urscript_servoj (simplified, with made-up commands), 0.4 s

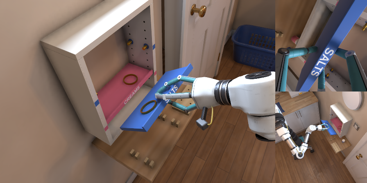R joints 12 64 -42 133 -2 -59 70, 589 -278 277, 86 3 -51, 51 2 86, 3, tips 0 -16 198, 4 2 199, -2 2 200. Torso joints 434. Base. Camera 326 82 759, 49 -49 -72, -77 -62 -10
servoj([0.2128, 1.1153, -0.7284, 2.3160, -0.0339, -1.0225, 1.2237])
rq_move(250)
set_thumb([0.000, -0.016, 0.198])
set_index([0.004, 0.002, 0.199])
set_middle([-0.002, 0.002, 0.200])
set_torso([0.434])
set_base([0.000, 0.000, 0.0000])

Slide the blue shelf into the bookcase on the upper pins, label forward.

servoj([-0.1094, 0.9295, -0.4683, 2.1259, -0.8842, -0.6796, 1.6344])
rq_move(180)
set_thumb([0.000, 0.015, 0.185])
set_index([-0.033, -0.019, 0.174])
set_middle([0.037, -0.022, 0.173])
set_base([0.000, 0.000, -0.0001])
